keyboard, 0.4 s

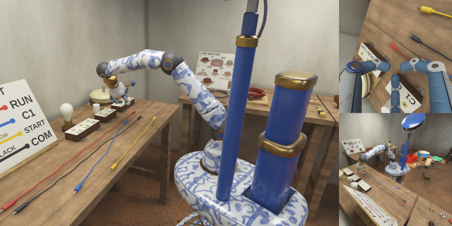R -226 440 1183, 23 79 56, -28 61 -75, 22, tips 0 -19 133, 16 9 133, -16 9 132. Base. Camera 542, 1 39 92, 100 -3 0

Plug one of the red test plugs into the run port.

> d10 f6 w17
